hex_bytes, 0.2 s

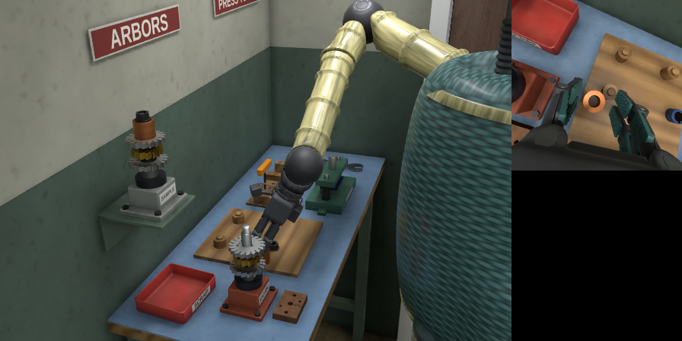R -10 694 1095, -44 89 13, 28 0 96, 58. Camera 774, -1 42 91, 100 3 0

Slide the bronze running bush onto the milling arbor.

8047FF8C08008008007B6
